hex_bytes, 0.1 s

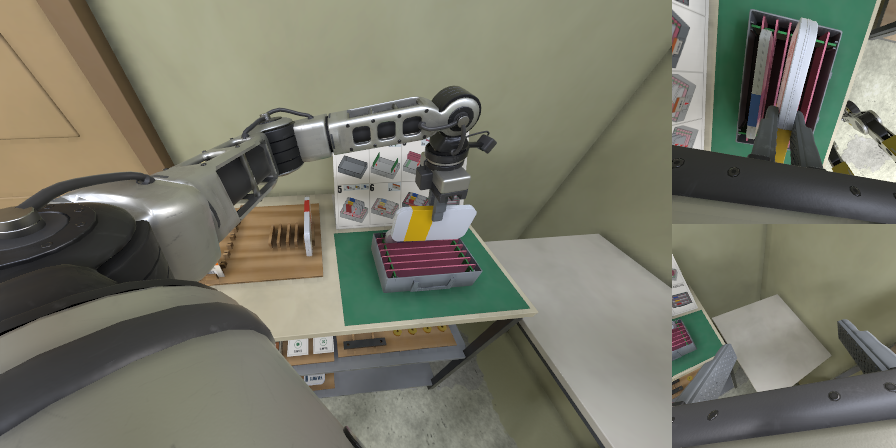R 470 -55 -52, 55 50 68, 84 -39 -38, 110. L 217 315 377, 17 99 1, 6 0 -100, 14. Base. Head 42 43. Camera 504, 0 68 73, 100 0 0

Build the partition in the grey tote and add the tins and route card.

8008008008008008000007FA8078728037FB7F5FFF800800800800800
